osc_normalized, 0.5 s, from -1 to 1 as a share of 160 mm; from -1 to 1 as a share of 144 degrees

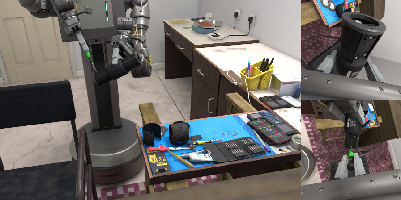R 497 -31 300, 45 35 -82, 88 -4 47, 16. L 571 99 233, 72 -24 -65, 50 -47 73, 69. Camera 1620 47 611, -88 15 -46, 18 98 -3

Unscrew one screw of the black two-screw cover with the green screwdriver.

[-0.011, -0.005, -0.005, -0.190, -0.133, 0.345, 1.00, 0.000, 0.000, 0.000, 0.000, 0.000, 0.000, 0.08]
